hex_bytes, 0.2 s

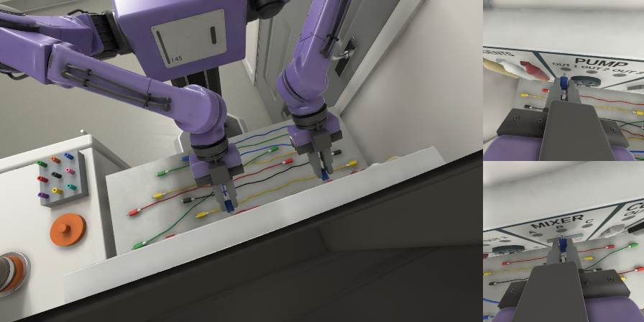R -28 520 109, 21 77 -61, -95 0 -32, 14. L 187 520 184, 35 75 -56, -93 20 -32, 14. Base. Camera 776, 0 93 37, 100 0 0

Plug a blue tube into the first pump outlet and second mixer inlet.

800800800800800800E8B82D80B80C7F67EF80FE8D800800800
